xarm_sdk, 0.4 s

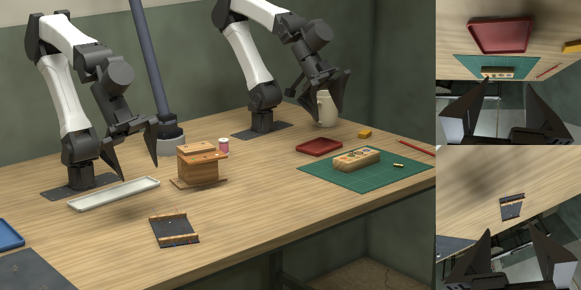R 306 -295 909, 61 2 -79, 25 94 22, 75. L 305 305 901, 65 -1 -76, 17 98 13, 75. Camera 1528 -1084 1459, -73 60 -33, 65 76 -4
right.set_servo_cartesian([305.5, -295.3, 909.2, 164.6, 34.5, 156.4])
right.set_gripper_position(850)
left.set_servo_cartesian([305.2, 304.8, 900.8, 170.4, 39.3, 164.0])
left.set_gripper_position(850)

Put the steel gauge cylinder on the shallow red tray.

left.set_servo_cartesian([372.1, 275.0, 916.6, 172.8, 30.9, 166.6])
left.set_gripper_position(555)
